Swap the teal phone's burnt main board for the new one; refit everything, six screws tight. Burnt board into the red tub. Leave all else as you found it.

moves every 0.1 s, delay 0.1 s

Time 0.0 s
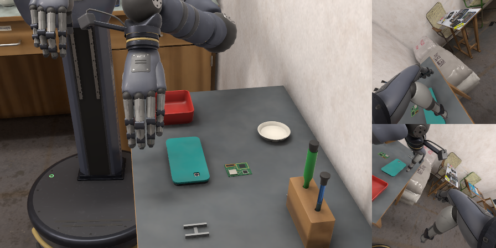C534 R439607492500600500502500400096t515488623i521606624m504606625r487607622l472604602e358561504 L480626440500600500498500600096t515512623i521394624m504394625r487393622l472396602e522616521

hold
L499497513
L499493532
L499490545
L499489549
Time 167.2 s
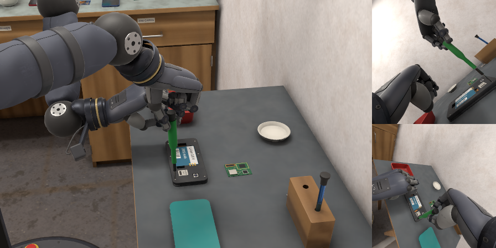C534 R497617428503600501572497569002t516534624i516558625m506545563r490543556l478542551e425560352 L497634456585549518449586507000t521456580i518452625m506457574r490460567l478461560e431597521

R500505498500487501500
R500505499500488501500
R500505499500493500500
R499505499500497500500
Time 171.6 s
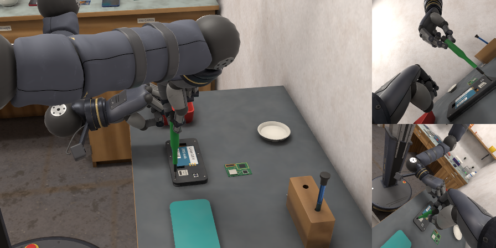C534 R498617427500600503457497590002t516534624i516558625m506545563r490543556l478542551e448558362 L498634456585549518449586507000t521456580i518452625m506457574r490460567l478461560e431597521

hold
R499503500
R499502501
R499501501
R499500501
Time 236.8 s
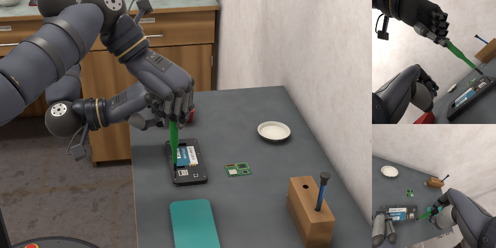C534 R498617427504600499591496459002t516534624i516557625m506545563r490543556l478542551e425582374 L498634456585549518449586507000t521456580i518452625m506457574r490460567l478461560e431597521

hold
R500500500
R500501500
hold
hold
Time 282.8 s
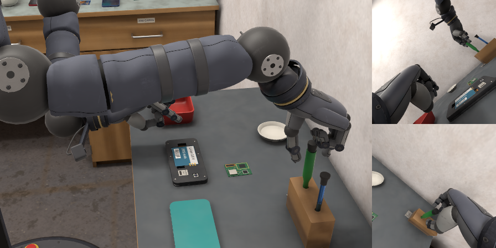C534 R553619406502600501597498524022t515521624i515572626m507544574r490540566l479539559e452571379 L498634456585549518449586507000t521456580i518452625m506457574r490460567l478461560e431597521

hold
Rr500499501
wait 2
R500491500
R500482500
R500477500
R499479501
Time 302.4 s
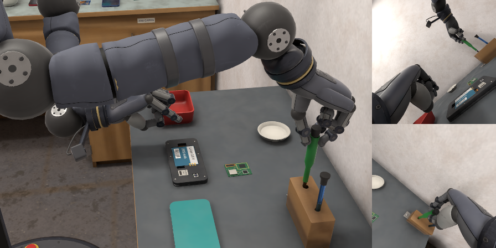C534 R553611406500600500597500524006t514534624i524553625m506556625r490543556l478542551e454569378 L498634456585549518449586507000t521456580i518452625m506457574r490460567l478461560e431597521

hold
Rt503521492i497488495m499490495
Rt503519493i497489495m499491495
Rt503518494i497490496m499491496
Rt503516495m500492496
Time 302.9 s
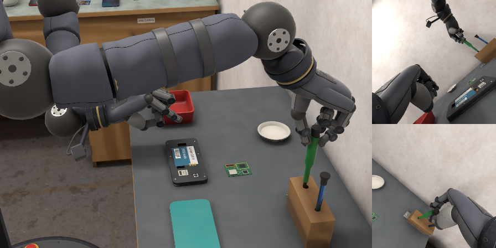C534 R553611406500600500597500524006t514534624i524553625m506556625r490543556l478542551e454569378 L498634456585549518449586507000t521456580i518452625m506457574r490460567l478461560e431597521

Ri498491496
Rt502515495
hold
Ri497492497m499493496
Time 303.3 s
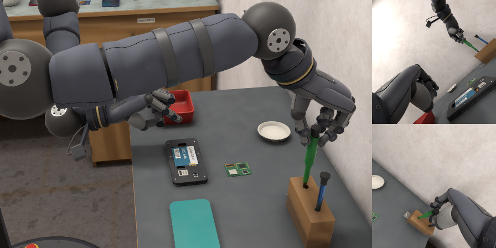C534 R553611406500600500597500524006t515533624i525553625m506556625r490543556l478542551e454569378 L498634456585549518449586507000t521456580i518452625m506457574r490460567l478461560e431597521

hold
Rt502514496
Rm500493497
Rt503514496
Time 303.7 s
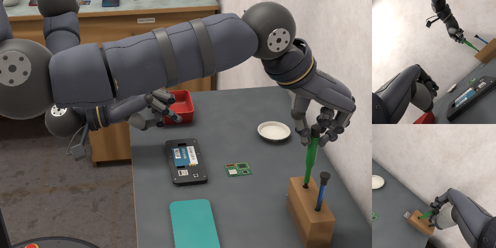C534 R553611406500600500597500524006t515534624i524553626m506556625r490543556l478542551e454569378 L498634456585549518449586507000t521456580i518452625m506457574r490460567l478461560e431597521

hold
hold
hold
hold
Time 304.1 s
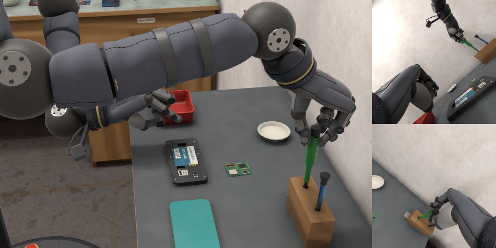C534 R553611406500600500597500524006t515533624i524553626m506556625r490543556l478542551e454569378 L498634456585549518449586507000t521456580i518452625m506457574r490460567l478461560e431597521

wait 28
R500488500 L507499501e509499501
R499476501500501500500 L514498502e516497502
R494472504500503500500 L517498503e515496502
R486477508500505500500 L516498504e511497501
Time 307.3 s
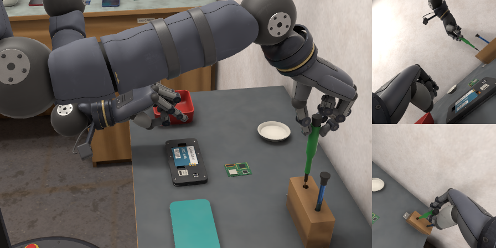C534 R553605407500600500597500523006t515533624i524553626m506556625r490543556l478542551e454568377 L502633456585549518449586507000t521456580i518452625m506457574r490460567l478461560e434596521

R474486514500508500500 L516498503
R464494519500511500500e482510493 L516498502
R460499521500513500500 L516498502e513496500
R460499522500513500500 L515498503e516495501
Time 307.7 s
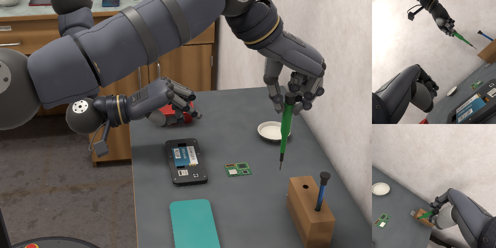C534 R541599413501600500600499510006t515533624i524553626m506556625r490543556l478542551e449570374 L509633457585549518449586507000t521456580i518452625m506457574r490460567l478461560e439595521

R461500523500513501500 L509499502e511496501
R461499523500513501500 L503499501
R460499523500514500500
R461501521500514500500
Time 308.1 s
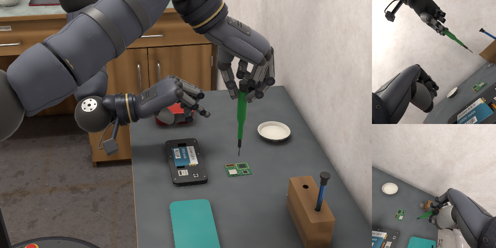C534 R524599423501600500599499490006t515533624i524553626m506556625r490543556l478542551e442576375 L512632458585549518449586507000t521456580i518452625m506457574r490460567l478461560e443593521

R468510517500515501500
R477521513500516501500
R489529508499515501500
R497531503499512501500
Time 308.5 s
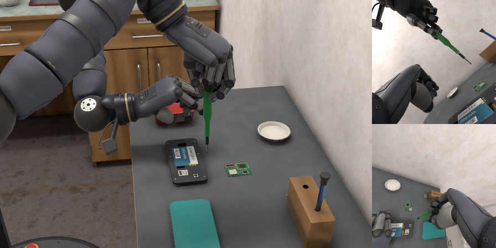C534 R512607430501600500594499465006t515533624i524553626m506556625r490543556l478542551e435585383 L512632458585549518449586507000t521456580i518452625m506457574r490460567l478461560e443593522

R500525501500507501500
R500517500 L500500500
R499509500
hold
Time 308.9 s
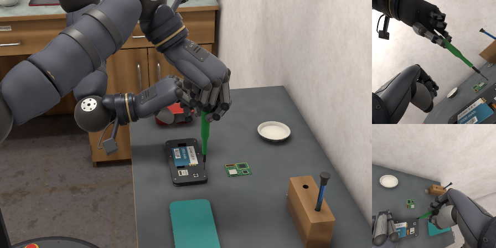C534 R512614430500600500591500459006t515533624i524553626m506556625r490543556l478542551e433587386 L512632458585549518449586507000t521456580i518452625m506457574r490460567l478461560e443593522

L500500500
hold
R501500500
R502502499
R502504498
R501504498
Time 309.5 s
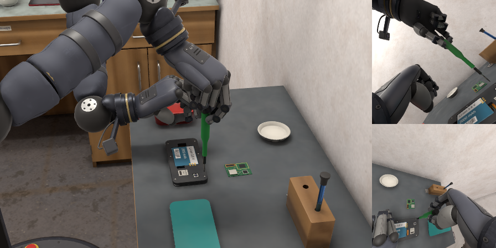C534 R512615430500600500591500459006t515533624i524553626m506556625r490543556l478542551e433587386 L512632458585549518449586507000t521456580i518452625m506457574r490460567l478461560e443593521

R500503499e500498497
Re501498497
hold
hold
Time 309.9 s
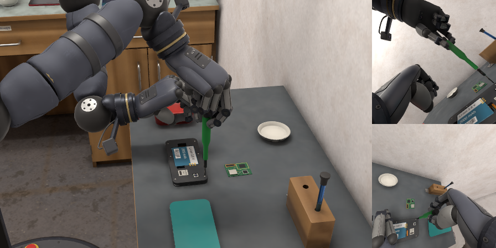C534 R512616430500600500591500459006t515533624i524553626m506556625r490543556l478542551e433586385 L512632458585549518449586507000t521456580i518452625m506457574r490460567l478461560e443593521

hold
R500500500
R500501501
hold
R500501500
R500501500
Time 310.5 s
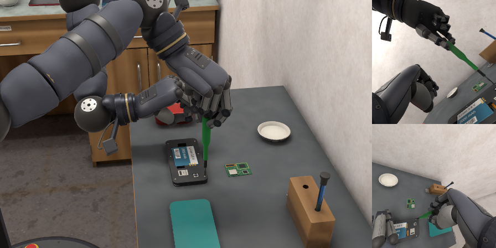C534 R512617430500600500591500459006t515533624i524553626m506556625r490543556l478542551e433587385 L512632458585549518449586507000t521456580i518452625m506457574r490460567l478461560e443593521

hold
hold
hold
R500498500
R500496500
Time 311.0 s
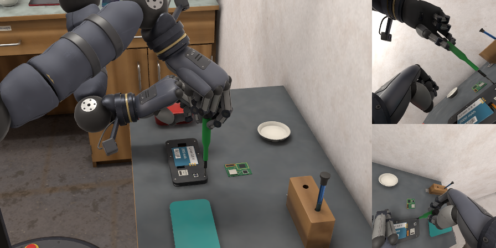C534 R512617430500600500591500459006t515533624i524553626m506556625r490543556l478542551e433587385 L512632458585549518449586507000t521456580i518452625m506457574r490460567l478461560e443593521

hold
R499499500
hold
R499501500
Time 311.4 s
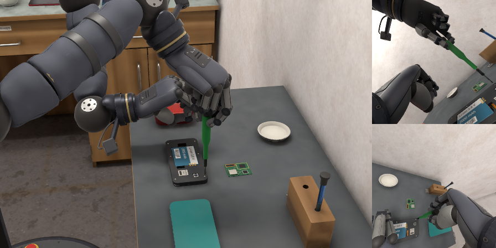C534 R512616430500600500591500459006t515533624i524553626m506556625r490543556l478542551e433586385 L512632458585549518449586507000t521456580i518452625m506457574r490460567l478461560e443593521

hold
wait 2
R500501500
hold
R500501500t503515495m500494497
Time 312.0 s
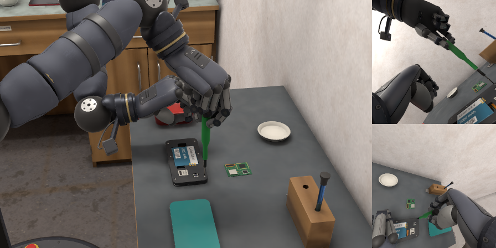C534 R512617430500600500591500459006t515533624i524553626m506556625r490543556l478542551e432587385 L512632458585549518449586507000t521456580i518452625m506457574r490460567l478461560e443593521

R500501500
hold
hold
hold
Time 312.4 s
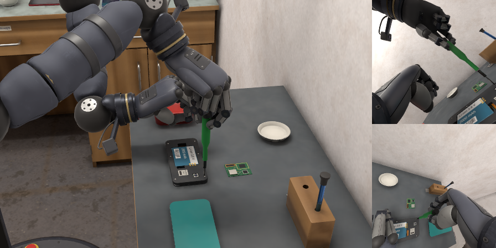C534 R512617430500600500591500459006t515534624i524554626m506557625r490543556l478542551e432587385 L512632458585549518449586507000t521456580i518452625m506457574r490460567l478461560e443593521

R500498500
R500496500
hold
hold
R501501500
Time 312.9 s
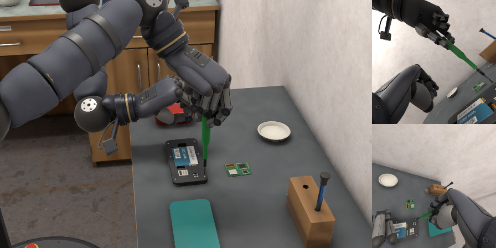C534 R512616430500600500591500459006t515534624i524554626m506557625r490543556l478542551e433587385 L512632458585549518449586507000t521456580i518452625m506457574r490460567l478461560e443593521

hold
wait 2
R499501501
hold
R500502500
